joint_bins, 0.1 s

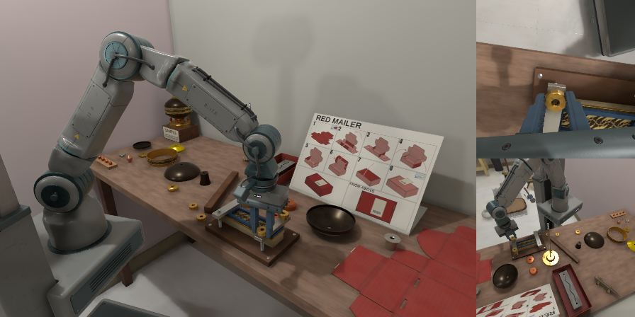R joints 67 30 -22 98 13 54 98, 125 -514 80, 0 0 -100, 19 98 0, 27. Torso joints 375. Base. Camera -451 -653 528, 87 29 -40, 31 -95 -3

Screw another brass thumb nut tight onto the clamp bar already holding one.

128 128 128 128 128 128 128 92 128 128 128 128
